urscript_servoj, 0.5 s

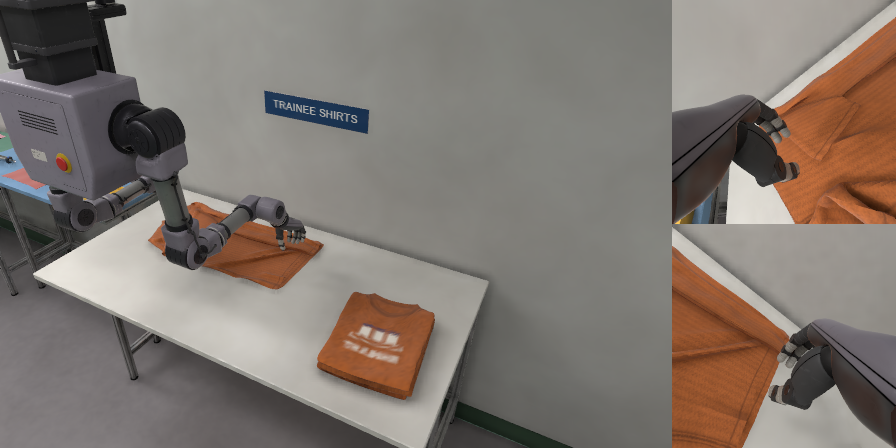R joints 0 0 93 0 -56 0, 484 -271 927, 0 -1 -100, 100 0 0, 36, tips 15 21 124, 23 72 126, 5 72 125, -13 73 121, -34 73 109. L joints -3 -4 96 -4 -56 -1, 464 244 927, 0 0 -100, -100 0 0, 40, tips 14 -20 124, 23 -74 126, 5 -74 125, -13 -75 122, -34 -75 109. Torso joints 660. Base. Camera -700 -1057 1900, 76 38 -53, 46 -89 2
servoj([-0.0005, -0.0001, 1.6166, -0.0062, -0.9734, 0.0001]) # right
rq_move(159) # right
set_thumb([0.015, 0.021, 0.124]) # right
set_index([0.023, 0.072, 0.126]) # right
set_middle([0.005, 0.072, 0.125]) # right
set_ring([-0.013, 0.073, 0.121]) # right
set_little([-0.034, 0.073, 0.109]) # right
servoj([-0.0594, -0.0776, 1.6767, -0.0705, -0.9693, -0.0127]) # left
rq_move(150) # left
set_thumb([0.014, -0.020, 0.124]) # left
set_index([0.023, -0.074, 0.126]) # left
set_middle([0.005, -0.074, 0.125]) # left
set_ring([-0.013, -0.075, 0.122]) # left
set_little([-0.034, -0.075, 0.109]) # left
set_torso([0.660])
set_base([0.000, 0.000, 0.0000])

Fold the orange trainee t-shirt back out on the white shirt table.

servoj([0.0028, 0.0004, 1.6141, -0.0061, -0.9709, 0.0004]) # right
set_index([0.022, 0.072, 0.126]) # right
servoj([-0.0560, -0.0778, 1.6741, -0.0707, -0.9668, -0.0122]) # left
rq_move(149) # left
set_thumb([0.015, -0.019, 0.124]) # left
set_index([0.022, -0.074, 0.125]) # left
set_base([-0.099, -0.003, 0.0000])
